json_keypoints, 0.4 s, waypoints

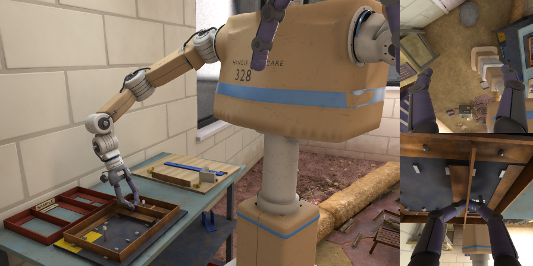R 288 -389 893, -18 37 -91, -91 -40 2, 0, tips 0 -6 145, 0 7 146. L 425 329 1388, 0 0 -100, 0 -100 0, 126, tips 0 75 146, 0 -74 147. Base. Camera 703 485 1391, -61 -75 -25, -77 64 -1
{"right": {"points": [309.5, -433.6, 1002.1, 296.9, -384.8, 892.8, 278.6, -392.9, 893.1], "thumb": [0.0, -5.6, 144.8], "index": [0.0, 7.0, 145.6]}, "left": {"points": [424.9, 328.6, 1507.7, 425.0, 255.8, 1387.5, 425.1, 401.9, 1387.9], "thumb": [0.0, 74.6, 146.0], "index": [0.0, -74.1, 146.5]}, "base": [0.0, 0.0, 0.000]}

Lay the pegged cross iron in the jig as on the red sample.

{"right": {"points": [310.5, -435.5, 985.7, 297.5, -385.2, 877.1, 279.2, -393.3, 877.4], "thumb": [0.0, 21.5, 126.7], "index": [0.0, -33.2, 114.4]}, "left": {"points": [424.9, 328.8, 1507.7, 424.9, 256.0, 1387.6, 424.9, 402.1, 1387.9]}, "base": [0.1, 0.1, 0.000]}
